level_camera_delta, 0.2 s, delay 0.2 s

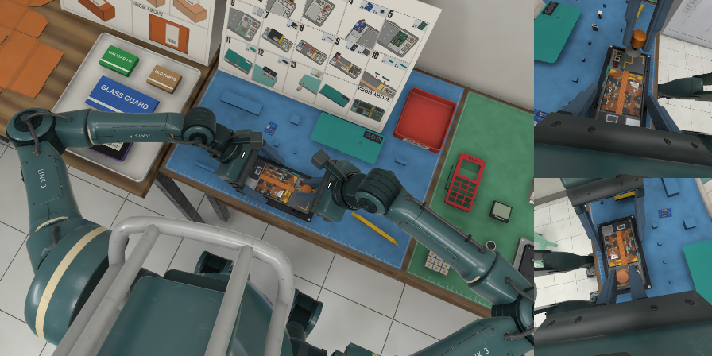R 72 882 240, -51 83 24, 41 -1 91, 20. L -3 921 276, 65 71 -29, -40 0 -92, 86. Base. Camera 949, -1 96 29, 100 1 0

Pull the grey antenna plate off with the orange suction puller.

R494513493501500502480 L500500500500500500500 B500500500
